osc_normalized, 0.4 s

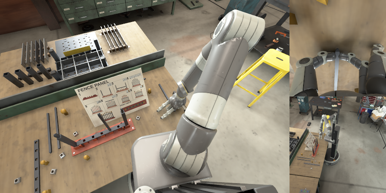R 400 -145 3, -1 6 -100, -21 98 6, 5, tips 0 -17 156, 30 112 168, 0 12 160, -30 113 166. Base. Head -10 58. Camera 8 145 888, 52 -9 -85, -17 -98 0

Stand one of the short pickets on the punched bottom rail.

[-0.001, -0.001, 0.035, 0.000, 0.004, 0.007, 1.00, 0.000, 0.000, 0.000, 0.000, -0.007, 0.004, 0.000, 0.000, 0.000, 0.000, -0.045, 0.027, 0.000, 0.000, 0.000, 0.000, 0.000]
